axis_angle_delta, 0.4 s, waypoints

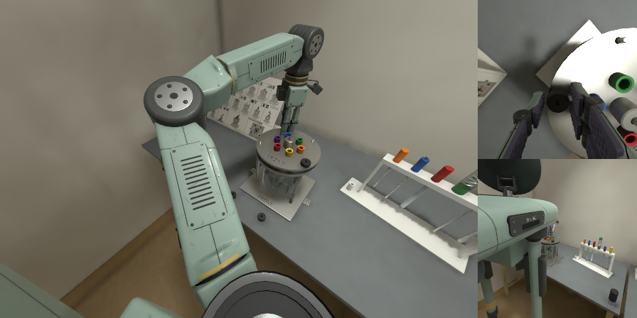R 773 71 1004, 0 0 -100, -89 -46 0, 33. Base. Head 22 45. Camera 232 30 1352, 66 26 -70, 37 -93 0

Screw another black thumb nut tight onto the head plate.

position: 0.0 0.1 0.0; rotation: 0.00 0.00 1.00 51.4
